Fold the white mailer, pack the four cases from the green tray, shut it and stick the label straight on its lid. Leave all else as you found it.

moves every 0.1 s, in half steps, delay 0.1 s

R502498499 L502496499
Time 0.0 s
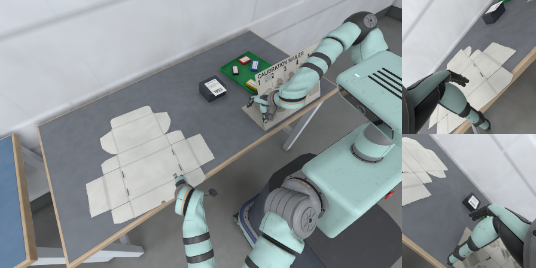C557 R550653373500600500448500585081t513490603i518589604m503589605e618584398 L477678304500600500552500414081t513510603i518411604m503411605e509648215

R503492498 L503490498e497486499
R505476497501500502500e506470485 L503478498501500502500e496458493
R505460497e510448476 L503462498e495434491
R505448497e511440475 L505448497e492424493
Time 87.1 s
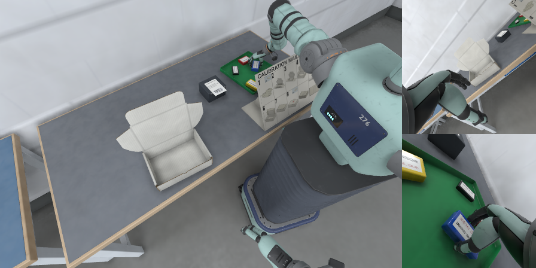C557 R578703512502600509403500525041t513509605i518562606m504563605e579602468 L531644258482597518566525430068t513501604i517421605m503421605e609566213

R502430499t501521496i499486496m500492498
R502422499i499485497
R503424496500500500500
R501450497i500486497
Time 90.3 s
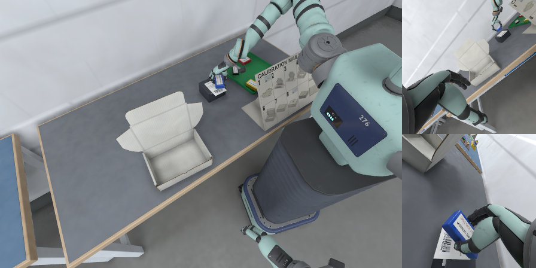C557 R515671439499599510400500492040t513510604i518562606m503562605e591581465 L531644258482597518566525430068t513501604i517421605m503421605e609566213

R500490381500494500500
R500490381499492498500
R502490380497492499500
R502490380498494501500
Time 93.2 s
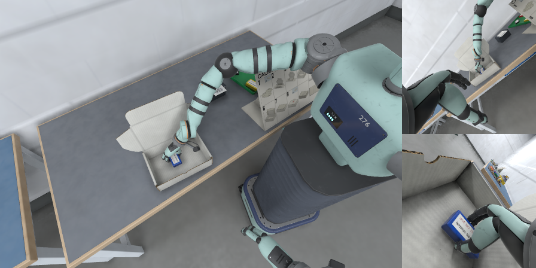C557 R458704350496600508412500453040t513510604i518562606m503562605e520614400 L531644258482597519566526430068t513501604i517421605m503421605e610566213

R502496503
R503496505
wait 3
Rt501512499i499492498m500496499
Rt500501500i500499500m500499500
Rt500499500i500501500m500501500
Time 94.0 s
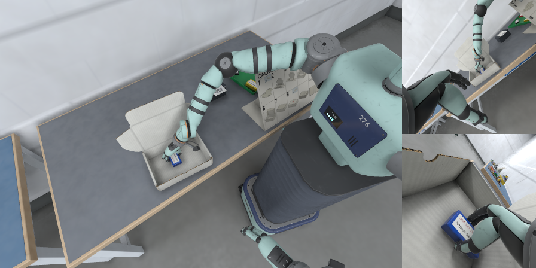C557 R457704351496600508412500453040t513510604i518562606m503562605e520614400 L531644258482597519566526430068t513501604i517421605m503421605e610566213

Rt500499500i500502500m500502500
Rt500499500i500502500m500503500
Rt500498500i500503500m500503500
Rt500495500i500509500m500507500
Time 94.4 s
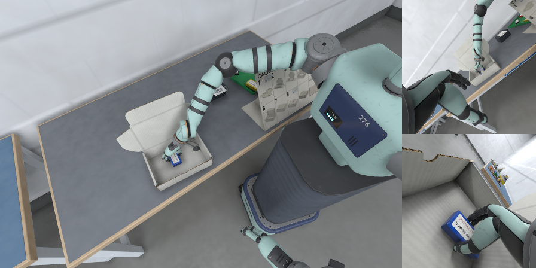C557 R457704351496600508412500453045t513507604i518564606m503565605e520614400 L531644258482597519566526430068t513501604i517421605m503421605e610566213

Rt500496500i500508500
Rt500499500m500505500
Rt500502500i500501500
R503478501t500503500
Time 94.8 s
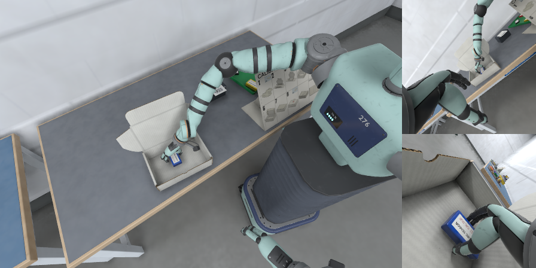C557 R457704351496600508412500453055t513504604i518572606m503571605e520613400 L531644258482597519566526430068t513501604i517421605m503421605e610566213

R503436501
R504402503
R504392503
R518398508502504499500t500495500i500506500m500506500e505422525
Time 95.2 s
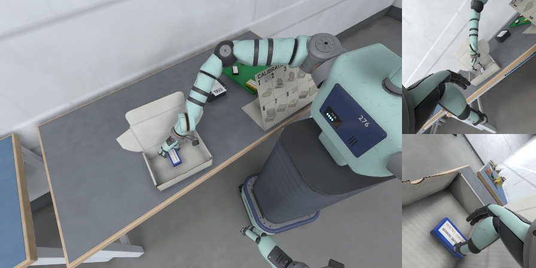C557 R457690351495600508412500453053t513506605i518572606m503572605e519605404 L531644258482597519566526430068t513501604i517421605m503421605e610566213

R545412523502512499500t500489500i500511500m500512500e513424539
R572434538501522497500t500485499i500512500m500516500e519436551
R591460548503528496500t500488498i500509499m500513500
R604478554504530495500t500493499i500507499m500507500
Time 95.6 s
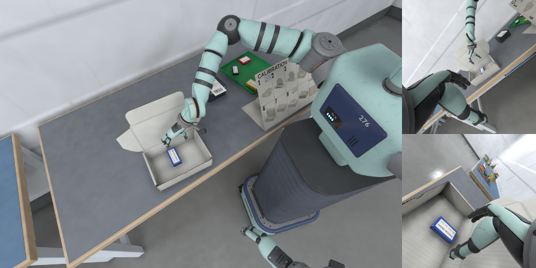C557 R468673356496600509407500464077t513494604i518584606m503585605e522589413 L531644258482597519566526430068t513501604i517421605m503421605e610566213

R606482555504532495500
R606482555504532495500
R605482556505532497500e523476533
R601486562505534497500e523476528
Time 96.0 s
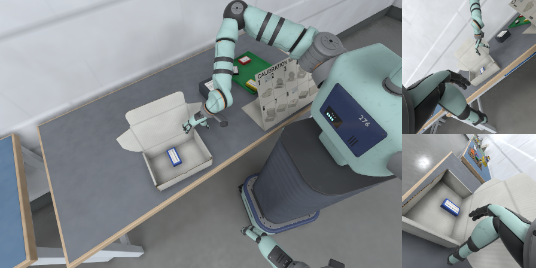C557 R491669368501599512401502486081t513490603i518588604m503589605e528583425 L531644258482597519566526430068t513501604i517421605m503421605e610566213

R593488572504538495500
R584494584506544494500
R570498596506548494500
R555504607507550496500
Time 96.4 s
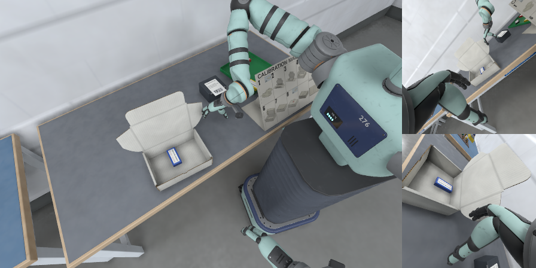C557 R510668384506599513401504516081t513490603i518589604m503589605e534579434 L531644258482597519566526430068t513501604i517421605m503421605e609566213

R542508612507552496500
R534510614506554494500e557514560
R530512616507554496500
R527512618507552496500
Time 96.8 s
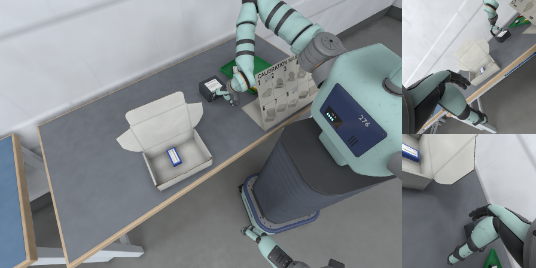C557 R519670408514598512415506553081t513490603i518589604m503589605e546581447 L531644258482597519566526430068t513501604i517421605m503421605e609566213

R527512618507552496500
R530512619507554496500
R527510618507554496500
R529512617507552496500
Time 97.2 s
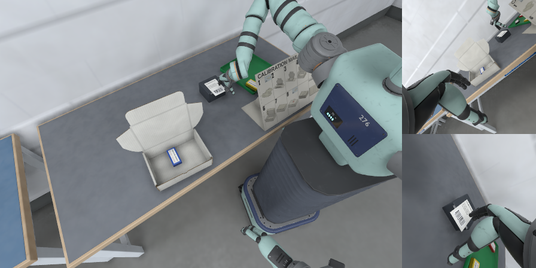C557 R525673434521597509442505582081t513490603i518589604m503589605e561582458 L531644258482597519566526430068t513501604i517421605m503421605e609566213

R530512619508548498500
R531514618506544499500
R533514617505538497500
R532514615505532497500
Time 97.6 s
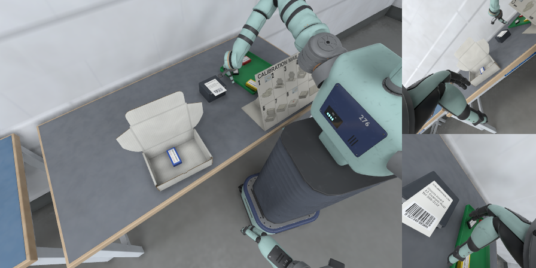C557 R532676459526597504474503596081t513490603i518589604m503589605e573582462 L531644258482597519566526430068t513501604i517421605m503421605e609566213

R534516614504526500500
R536518613504520500500
R537518615504514500500
R537518615503512501500
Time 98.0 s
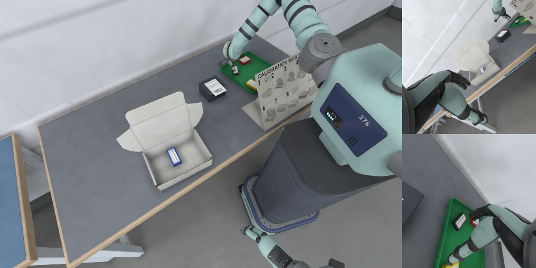C557 R539681483528596501492501600081t513490603i518589604m503589605e578582464 L531644258482597519566526430068t513501604i517421605m503421605e609566213

R538520614502512499500
R530514591503508501500
R515504547503504501500
hold
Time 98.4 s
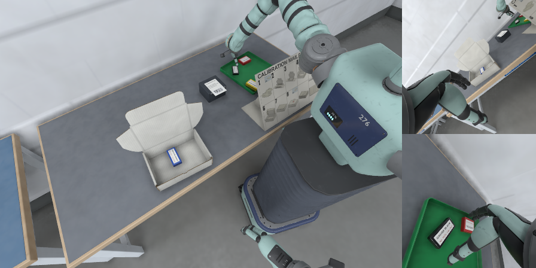C557 R546685504528596500499501600081t513490603i518589604m503589605e576583464 L531644258482597518566525430068t513501604i517421605m503421605e609566213

R504496500
hold
hold
hold
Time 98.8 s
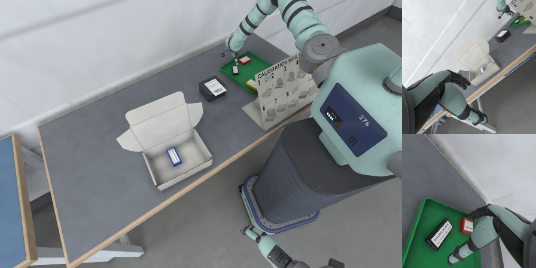C557 R546685504528596500499500600081t513490603i518589604m503589605e576583463 L531644258482597518566526430068t513501604i517421605m503421605e609566213

R503498498
R503498496
hold
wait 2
R500532500
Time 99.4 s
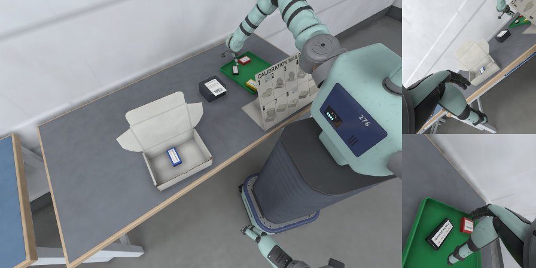C557 R546685504528596500499500600081t513490603i518589604m503589605e576583463 L531644258482597518566525430068t513501604i517421605m503421605e609566213

R498566501e437540489
R496574500e444550490
R500566500t500502501i500493501m500497500e463554495
R502546499t500504501i500491501m500495500e476538495
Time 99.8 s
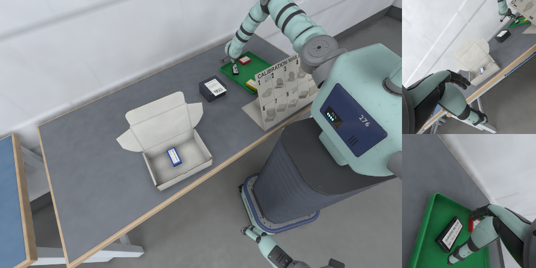C557 R545697504529596500499500600081t513490603i518589604m503589605e566590462 L531644258482597518566525430068t513501604i517421605m503421605e609566213

R503524498t500504501i500492501
R503506498t500505501i500499500m500495500
R502498499m500495500
Rt500499500m500495500
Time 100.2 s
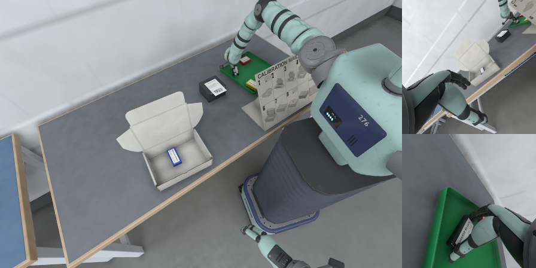C557 R545704504529596500499500600077t513493604i518581605m503584605e562596461 L531644258482597518566526430068t513501604i517421605m503421605e609566213

Rm500495500
Rt500502501i500496501m500499500
Rt500512502i500491501m500498500
Rt500520503i499487501m500496500
